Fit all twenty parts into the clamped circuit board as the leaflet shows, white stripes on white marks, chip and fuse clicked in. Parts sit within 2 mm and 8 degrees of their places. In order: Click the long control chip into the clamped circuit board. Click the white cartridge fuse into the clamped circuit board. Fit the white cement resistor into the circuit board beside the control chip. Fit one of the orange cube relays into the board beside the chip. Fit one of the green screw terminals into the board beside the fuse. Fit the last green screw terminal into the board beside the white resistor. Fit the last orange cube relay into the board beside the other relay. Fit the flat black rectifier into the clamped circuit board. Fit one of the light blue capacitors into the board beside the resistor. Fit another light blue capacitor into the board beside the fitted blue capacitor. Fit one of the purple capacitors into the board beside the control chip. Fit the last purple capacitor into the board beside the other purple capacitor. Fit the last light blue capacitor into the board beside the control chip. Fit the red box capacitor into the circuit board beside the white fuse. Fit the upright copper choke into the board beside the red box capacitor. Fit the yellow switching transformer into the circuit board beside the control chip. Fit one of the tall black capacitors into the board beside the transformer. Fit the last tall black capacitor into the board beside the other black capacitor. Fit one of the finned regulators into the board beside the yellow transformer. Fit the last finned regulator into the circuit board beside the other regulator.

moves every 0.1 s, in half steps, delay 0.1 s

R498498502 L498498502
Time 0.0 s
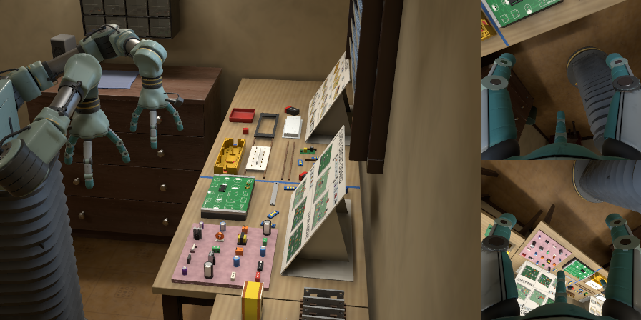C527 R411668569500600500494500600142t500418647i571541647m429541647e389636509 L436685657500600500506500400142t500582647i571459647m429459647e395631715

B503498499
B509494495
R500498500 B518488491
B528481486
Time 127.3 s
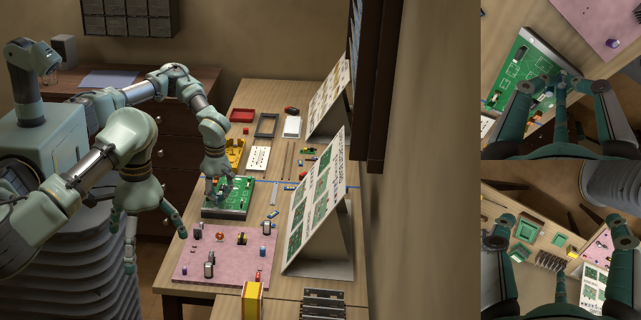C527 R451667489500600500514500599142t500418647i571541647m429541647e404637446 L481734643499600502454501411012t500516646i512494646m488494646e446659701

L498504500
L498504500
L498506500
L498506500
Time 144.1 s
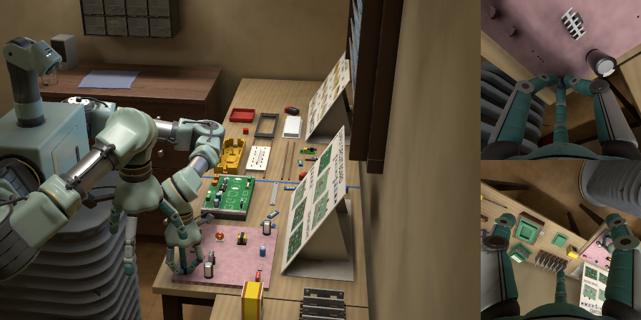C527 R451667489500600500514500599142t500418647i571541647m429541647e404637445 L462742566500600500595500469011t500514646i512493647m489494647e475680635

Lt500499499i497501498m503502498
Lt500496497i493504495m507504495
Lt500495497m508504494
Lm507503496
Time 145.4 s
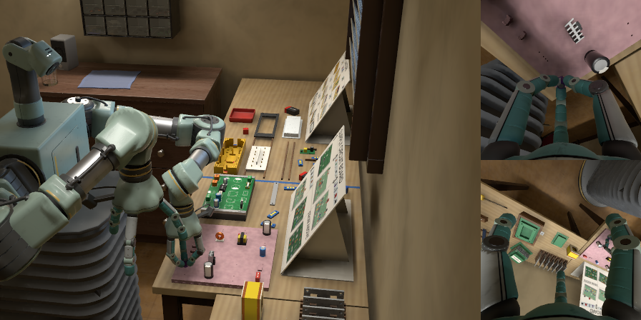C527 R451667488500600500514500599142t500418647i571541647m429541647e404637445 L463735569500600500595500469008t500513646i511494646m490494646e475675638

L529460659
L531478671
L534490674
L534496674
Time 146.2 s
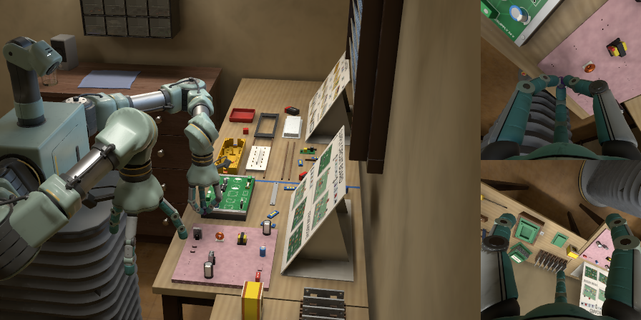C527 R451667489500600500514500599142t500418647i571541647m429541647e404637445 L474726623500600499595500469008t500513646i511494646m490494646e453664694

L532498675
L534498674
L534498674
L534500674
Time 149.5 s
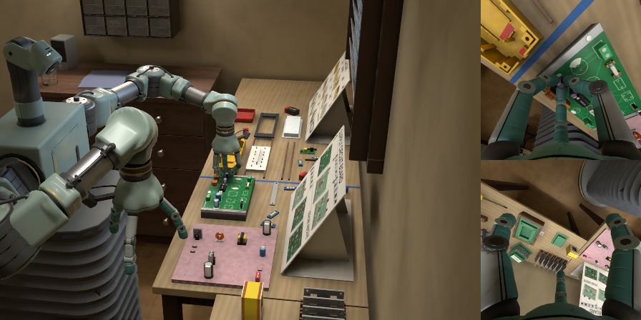C527 R451667489500600500514500599142t500418647i571541647m429541647e404637445 L488737687501600501594500465008t500513646i511494647m490495647e424665716

hold
L498498500
L498500500500502500500t500496498i496503497m505503497
L498502500t500499499i498501499m502501499
Lt500501500i501500500m499500500
Lt500502500i502499500m498499500
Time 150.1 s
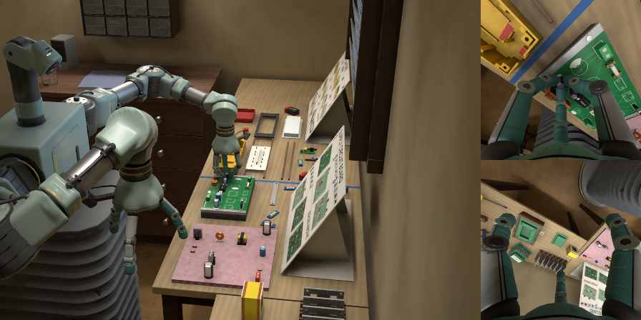C527 R451667489500600500514500599142t500418647i571541647m429541647e404637445 L488737687501600501593500464009t500513646i511494646m489495647e424665716

Lt500503500i502499500m498499500
Lt500502500i502499500
Lt500501500i502499500m498499500
Li501499500m498499500
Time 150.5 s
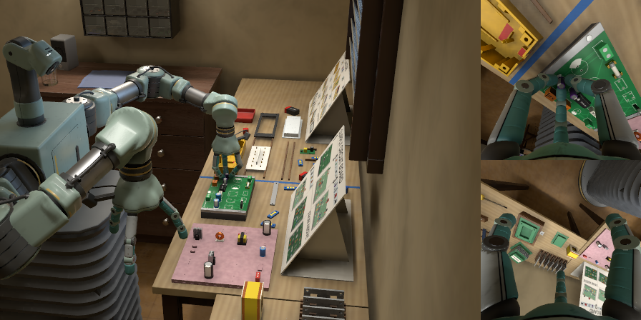C527 R451667489500600500514500599142t500418647i571541647m429541647e404637445 L488738687501600501593500464015t500516646i514493647m487493647e424666716

Lm499499500
hold
Lm500499500
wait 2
L498488500
L498478498
L500462496
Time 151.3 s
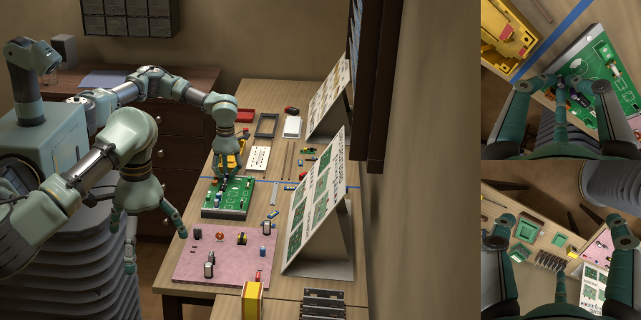C527 R451667489500600500514500599142t500418647i571541647m429541647e404637445 L488737687500600501593500464016t500516646i514492647m486492647e424665716

L501454488t500503500i503498500m497498500
L508460462
L516474429
L528488390500498500500
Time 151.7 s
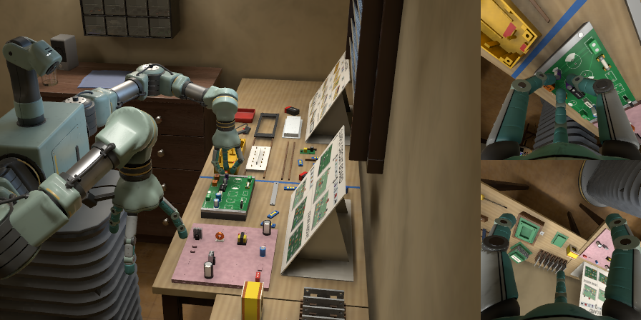C527 R451667489500600500514500599142t500418647i571541647m429541647e404637445 L488731684501600501593499464021t500519646i516491647m484490647e424664716

L537494362e595498445
L542496344
L541496338498498500500
L541496336
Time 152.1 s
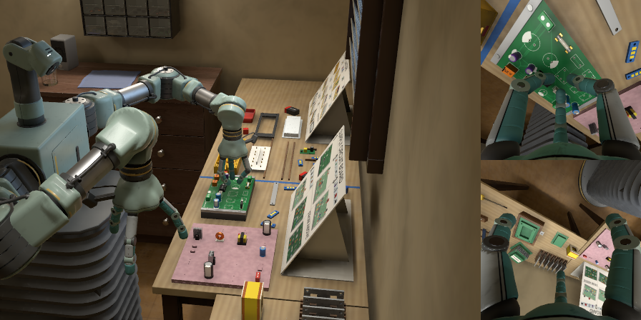C527 R452667489500600500514500599142t500418647i571541647m429541647e404637446 L495730659501600501594500465023t500519646i517490647m483490647e442664705

L541496338498496500500
L541496336
L541496338
L541498336500498500500
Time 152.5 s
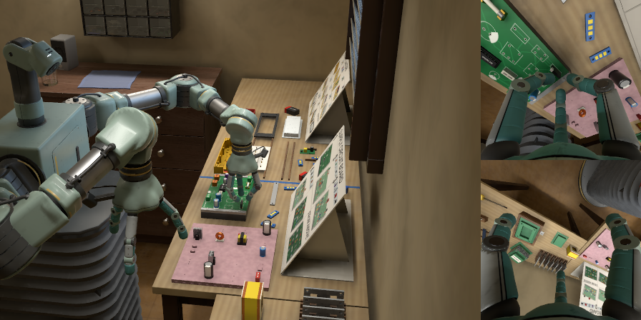C527 R451667489500600500514500599142t500418647i571541647m429541647e404637446 L502730633500600500594500467023t500519646i517490647m483490647e458665688

L541498338
L541500336
L541504340498498500500
L538514348
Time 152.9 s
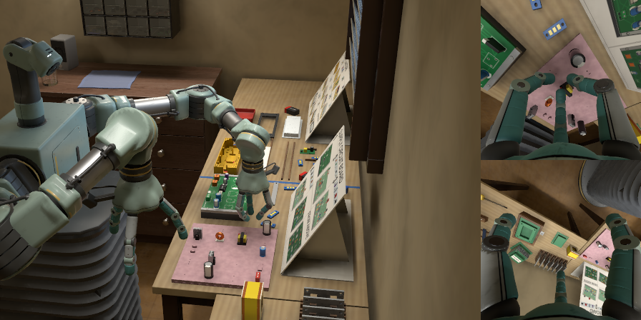C527 R451667489500600500514500599142t500418647i571541647m429541647e404637446 L509730606500600501595501467023t500519646i517490647m483490647e471666665

L535524366498498498500
L525526401500498498500
L515520437
L506512472
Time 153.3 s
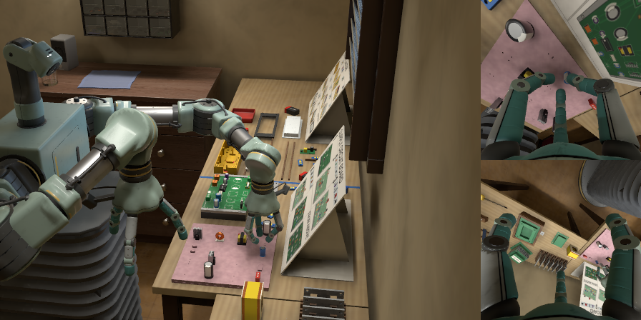C527 R451667488500600500514500599142t500418647i571541647m429541647e404637446 L514734587500600501595501468023t500519646i517490647m483490647e475669646

L501504490
hold
hold
hold
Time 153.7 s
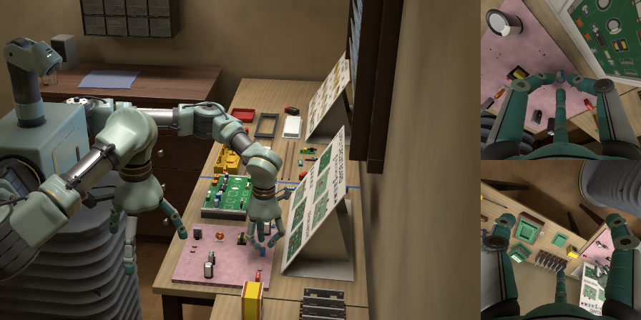C527 R451667489500600500514500599142t500418647i571541647m429541647e404637446 L515735586500600500595500469023t500519646i517490647m483490647e475669644

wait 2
L496496504
L498496506
hold
L498498504
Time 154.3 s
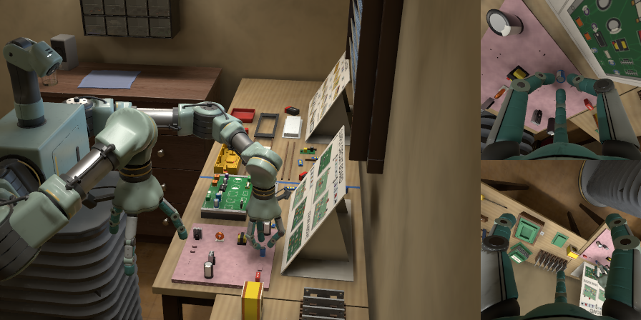C527 R451667489500600500514500599142t500418647i571541647m429541647e404637445 L515735586500600500595500469023t500519646i517490647m483490647e475669645

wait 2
L498500502
L498502502
L498508502
L498514502
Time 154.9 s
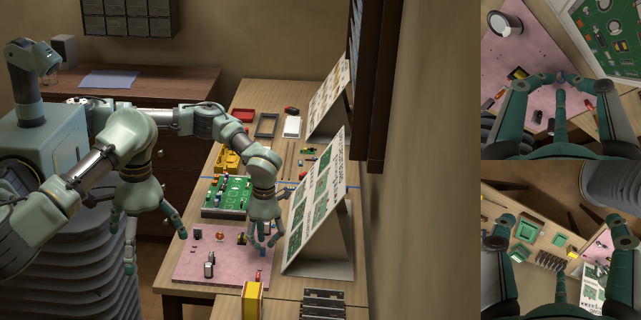C527 R451667489500600500514500599142t500418647i571541647m429541647e404637445 L515736586500600500595500469023t500519646i517490647m483490647e475669645

L498520502
L498522502
L498516502
L498510502
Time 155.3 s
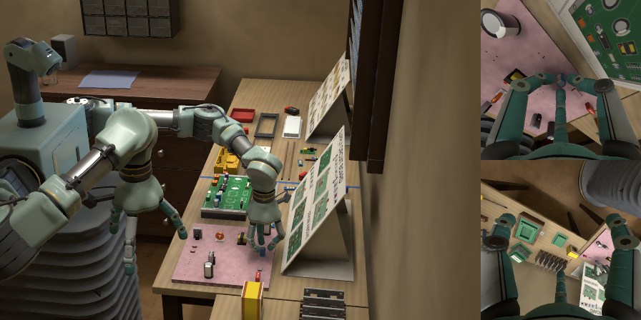C527 R451667489500600500514500599142t500418647i571541647m429541647e404637445 L515739586500600500595500469023t500519646i517490647m483490647e475672644

L498504502
hold
hold
Lt500497500i496502500m504502500
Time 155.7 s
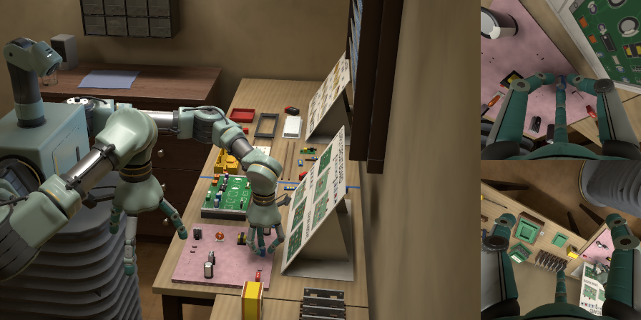C527 R451667489500600500514500599142t500418647i571541647m429541647e404637445 L515740586500600500595500469023t500519646i517490647m483490647e475672644

Lt500496500m504503500
Lt500496500i495502500m505503500
Lt500496501i495503500m505503500
Lt500496501i495503500m501501500
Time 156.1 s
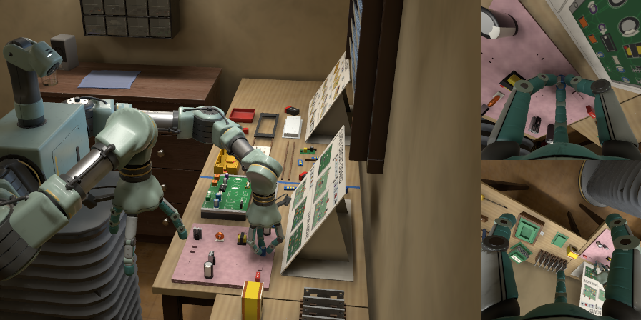C527 R451667489500600500514500599142t500418647i571541647m429541647e404637445 L515740586500600500595500469014t500515647i513492647m487492647e475672644

Lt500498499i497502498m504502498
Lt500495496i493504495m508505495
Lt500497497i495503496m507504496
Li496502497m505503497
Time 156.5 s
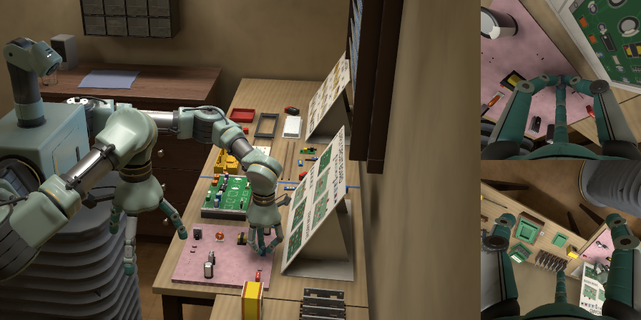C527 R451667489500600500514500599142t500418647i571541647m429541647e404637445 L515740586500600500595500469012t500515646i512493646m488493647e475672644

Li496502498
hold
hold
L498488502
L496476506m506503498
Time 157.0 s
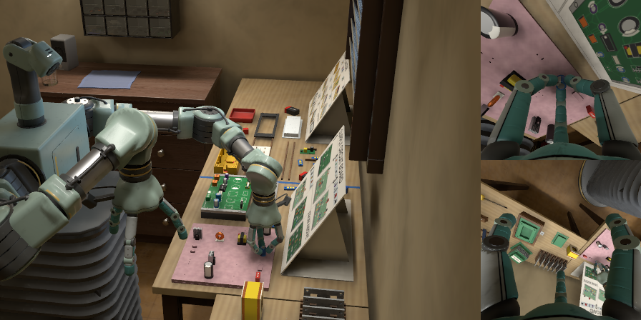C527 R451667489500600500514500599142t500418647i571541647m429541647e404637446 L515740586500600500595500469013t500515646i512493646m488493647e475672644

L489450519500490500500
L478428539500478500500t500496498m506503497
L462420574498458500500i495503498
L446428607498442500500
